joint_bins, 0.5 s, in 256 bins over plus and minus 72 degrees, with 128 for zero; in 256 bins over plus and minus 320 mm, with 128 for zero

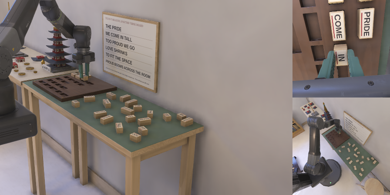R joints -35 61 61 0 57 -55, 615 310 789, 0 0 -100, 100 1 0, 23. Torso joints 419. Base. Camera -294 -1294 1324, 60 72 -34, 77 -63 3

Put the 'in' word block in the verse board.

128 128 129 128 127 128 23 128 128 128 128
